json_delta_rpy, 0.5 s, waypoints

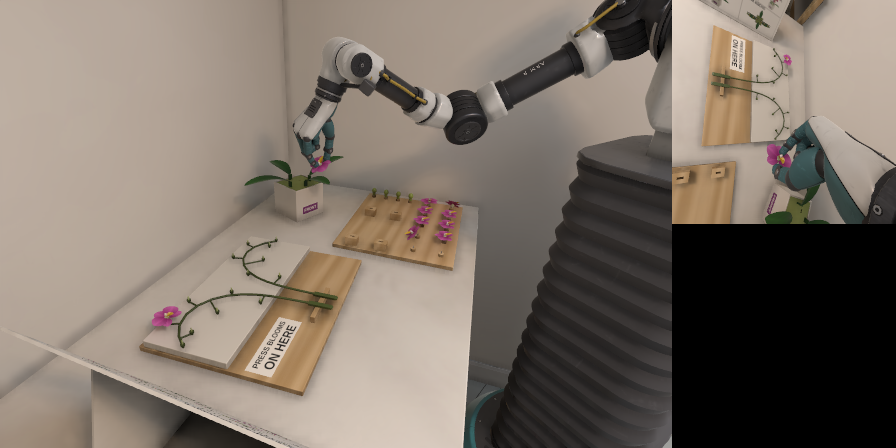R 494 -515 1061, -29 -20 -94, 95 6 -31, 6, tips 15 33 124, 16 63 125, 6 44 69, -10 41 62, -22 40 55. Base. Camera 899 229 1333, -46 -76 -46, -86 51 2

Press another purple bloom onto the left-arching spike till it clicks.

{"arm": {"position": {"x": 88.3, "y": -18.3, "z": 6.0}, "rotation": {"roll": 1.1, "pitch": -22.2, "yaw": -28.5}, "grip": 0.00, "thumb": {"thumb_x": 0.0, "thumb_y": 2.5, "thumb_z": -0.3}, "index": {"index_x": 0.2, "index_y": -2.4, "index_z": -0.5}, "middle": {"middle_x": -0.1, "middle_y": 0.0, "middle_z": 0.3}, "ring": {"ring_x": 0.3, "ring_y": -0.4, "ring_z": 0.4}, "little": {"little_x": 0.3, "little_y": 0.0, "little_z": -0.2}}, "base": {"forward": 0.0, "left": 0.1, "turn_left": 0.0}}
